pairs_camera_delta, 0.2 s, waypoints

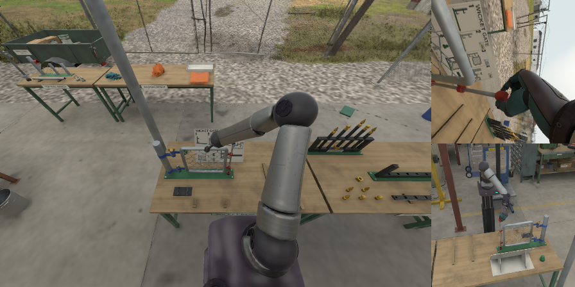R 105 -19 872, 63 37 68, -24 -74 62, 11, tips 15 29 124, 15 64 125, 7 45 62, -10 43 56, -22 42 51. Base. Head 0 50. Camera 1867, 0 -64 -77

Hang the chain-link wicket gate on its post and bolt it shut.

position x=-1 y=+9 z=+11 grip=-11 thumb thumb_x=+3 thumb_y=+38 thumb_z=-19 index index_x=+8 index_y=-39 index_z=-21 middle middle_x=+0 middle_y=+0 middle_z=+0 ring ring_x=+0 ring_y=+0 ring_z=+0 little little_x=+0 little_y=+0 little_z=+0 | base forward=+0 left=+0 turn_left=+0.0 | head pan=+0.1 tilt=+0.1
